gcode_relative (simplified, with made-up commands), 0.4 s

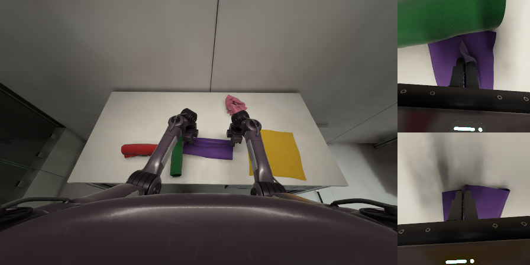R 498 -200 914, -13 0 -99, -99 -2 13, 2. L 505 47 917, -13 0 -99, 95 -28 -13, 2. Base. Head 0 58. Camera 125 -1 1641, 53 0 -85, 0 -100 0

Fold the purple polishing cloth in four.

T1 G91 G1 X-4.5 Y-0.7 Z-8.7 A0.1 B1.9 C-1.2 S3.2
T2 G91 G1 X-12.6 Y-2.2 Z-14.4 A0.1 B2.0 C-0.4 S0.0
